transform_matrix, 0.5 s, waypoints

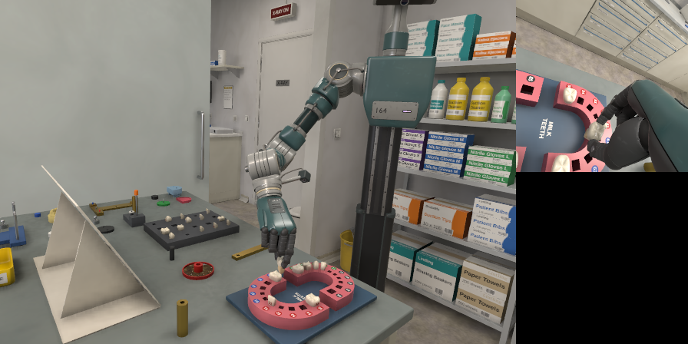R 600 -189 117, 1 1 -100, 79 62 2, 11, tips 15 28 124, 16 64 125, 6 45 62, -10 43 56, -22 42 51. Base. Camera 1257 -6 459, -92 -34 -21, -36 93 4
matrix: -0.618 0.786 0.011 0.600 0.787 0.617 0.011 -0.189 0.002 0.015 -1.000 0.117; gripper: 0.011; thumb: 0.015 0.028 0.124; index: 0.016 0.064 0.125; middle: 0.006 0.045 0.062; ring: -0.010 0.043 0.056; little: -0.022 0.042 0.051
base: 0.000 0.000 0.000

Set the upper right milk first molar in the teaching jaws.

matrix: -0.732 0.681 0.015 0.642 0.681 0.732 0.018 -0.129 0.002 0.023 -1.000 0.110; gripper: 0.000; thumb: 0.016 0.036 0.122; index: 0.016 0.056 0.123; middle: 0.006 0.045 0.063
base: 0.000 0.000 -0.001
